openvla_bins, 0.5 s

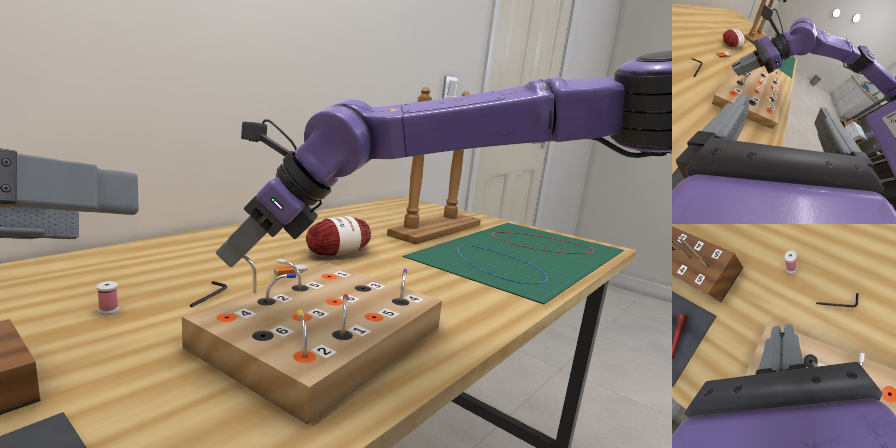R -136 36 608, -70 66 27, 14 -25 96, 5. L -187 -12 351, 66 6 75, 75 -18 -64, 94. Camera 327, 6 -96 -26

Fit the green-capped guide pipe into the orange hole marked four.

110 146 124 126 146 134 0 128 128 128 128 128 128 255
